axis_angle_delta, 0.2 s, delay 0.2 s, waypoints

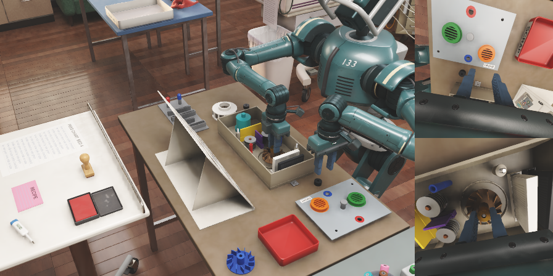R 353 3 71, 0 0 -100, 3 100 0, 24. L 349 257 160, 0 0 -100, 100 0 0, 34. Base. Camera 1068 1013 1008, -34 -74 -59, -90 44 -4

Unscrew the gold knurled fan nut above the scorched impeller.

right position: 0.0 0.0 0.0; rotation: 0.00 0.00 1.00 56.6; gripper: 0.0
left position: 0.0 0.0 -0.1; rotation: -0.29 0.78 -0.56 0.4
base: 0.0 0.0 0.0
